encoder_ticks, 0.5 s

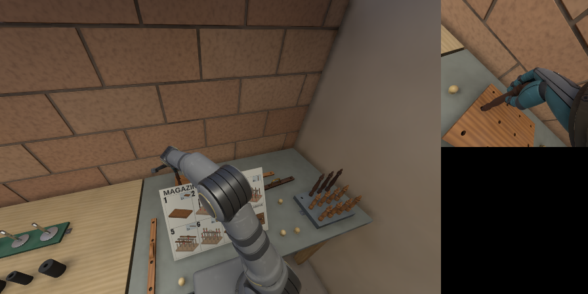R joints -32 28 -9 88 -26 30 44, 577 209 180, 5 0 -100, 100 1 5, 6, tips 13 31 104, 20 51 105, 5 48 104. Torso joints 574. Base. Camera 23 136 719, 76 -22 -61, -28 -96 0
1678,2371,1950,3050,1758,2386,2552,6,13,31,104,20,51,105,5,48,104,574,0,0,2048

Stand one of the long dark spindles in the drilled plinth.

1679,2366,1953,3047,1760,2393,2549,0,13,34,103,19,48,104,5,47,105,574,0,0,2048
